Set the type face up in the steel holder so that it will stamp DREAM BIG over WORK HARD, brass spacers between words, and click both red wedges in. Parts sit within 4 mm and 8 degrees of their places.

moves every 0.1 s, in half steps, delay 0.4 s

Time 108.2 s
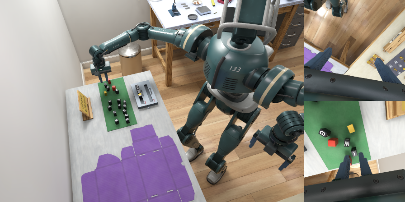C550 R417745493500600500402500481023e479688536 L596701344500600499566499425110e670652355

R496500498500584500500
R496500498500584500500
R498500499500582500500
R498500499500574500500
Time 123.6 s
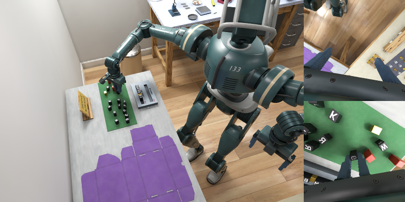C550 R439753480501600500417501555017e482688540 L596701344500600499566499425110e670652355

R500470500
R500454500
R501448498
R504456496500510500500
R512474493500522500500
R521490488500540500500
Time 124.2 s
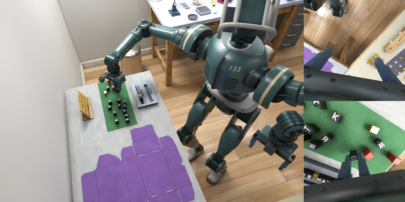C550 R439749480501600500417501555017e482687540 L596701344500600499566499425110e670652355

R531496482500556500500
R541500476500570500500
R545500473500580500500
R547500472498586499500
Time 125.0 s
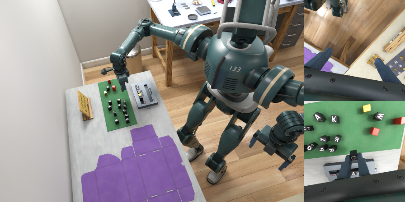C550 R449741473500600500469500595017e482685541 L596701344500600499566499425110e670652355

R550500471500588500500e492502489
R547500472500588500500
R545500471500586500500
R542500474500576500500
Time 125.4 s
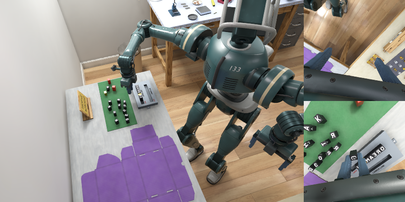C550 R460741467501600500533500594017e481687539 L596701344500600499566499425110e670652355

R535500479498562499500
R524504487498544499500
R514512494500526500500
R506530496501512498500
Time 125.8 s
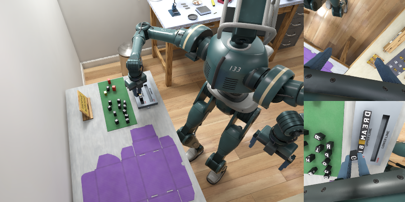C550 R470741460500600500583500555017e479689536 L596701344500600499566499425110e670652355

R501544498
R500532500500500500500
hold
hold
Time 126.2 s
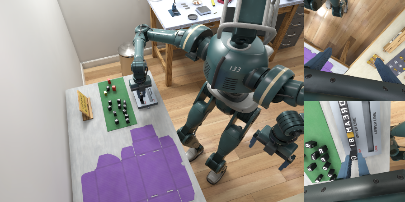C550 R475743458500600499596500530017e478691534 L596701344500600499566499425110e670652355

hold
hold
R497502501
R496504503
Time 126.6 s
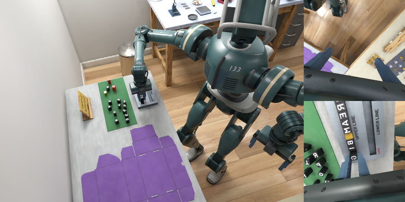C550 R475748458501600500596499529017e478692533 L596701344500600499566499425110e670652355

R498508504
R499510502
R499510502
R499510502
R499510502
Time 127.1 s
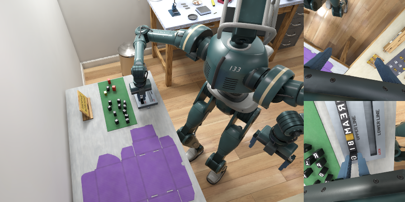C550 R475749458501600500596499529017e479692533 L596701344500600499566499425110e670652355

R499510502
R499506502
hold
hold
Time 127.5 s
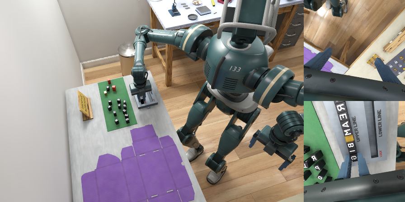C550 R475751459501600500596499529017e479693534 L596701344500600499566499425110e670652355

R499500502500502500510
R499500502500502500509
hold
hold
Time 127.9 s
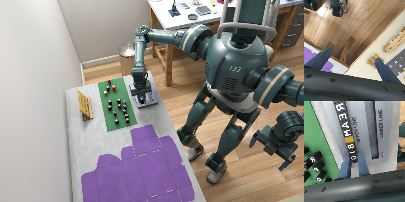C550 R475752459501600500596499529017e479693534 L596701344500600499566499425110e670652355

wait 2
R501476498
R498456499500498500500
R488464505500492500500
R476482513500484500500
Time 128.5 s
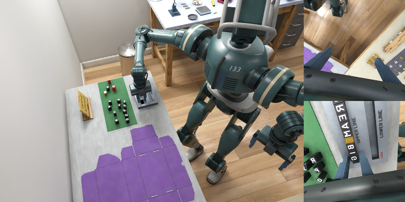C550 R475752459501600500596499528026e479693534 L596701344500600499566499425110e670652355

R455494524500472500500
R434500534500460500500
R419500543500450500500
R407500548502442501500
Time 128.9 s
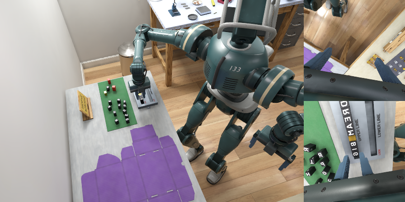C550 R473746460501600499595499532026e479691535 L596701344500600499566499425110e670652355

R400500549502440501500
R400500549499438502500
R402500550499438502500
R402500550499438502500
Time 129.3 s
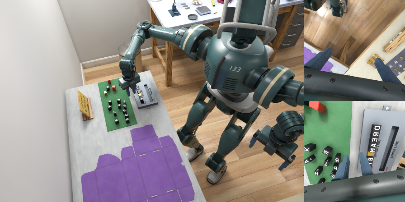C550 R457745468501600499579500561026e481688539 L596701344500600499566499425110e670652355

R413500544500446500500
R429500536502456501500
R451504523501468503500
R471508513499480502500
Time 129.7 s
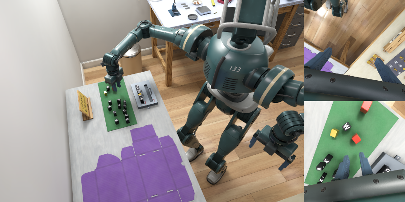C550 R436745478501600499544500590026e481687539 L596700344500600499566499425110e670652355

R486506506
R496502500502498501500
hold
hold
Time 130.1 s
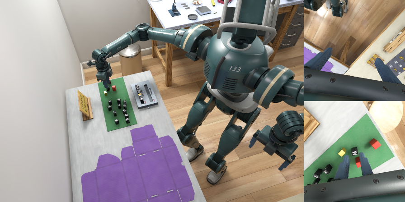C550 R422746485501600499516501599026e479689535 L596701344500600499566499425110e670652355

R502512501e501494503
R502524501
R500530500
R501530498500498500500
